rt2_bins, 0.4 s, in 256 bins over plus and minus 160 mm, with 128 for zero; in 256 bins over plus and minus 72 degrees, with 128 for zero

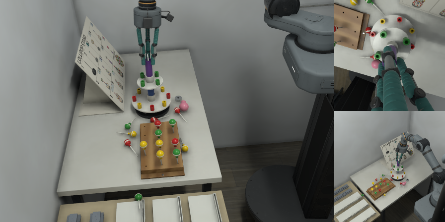R 665 -48 235, 5 18 -98, 92 -40 -2, 26. Base. Camera 512 1086 906, 6 -77 -63, -100 -4 -4

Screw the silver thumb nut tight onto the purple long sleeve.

0 128 128 129 128 128 128 176 128 128 128
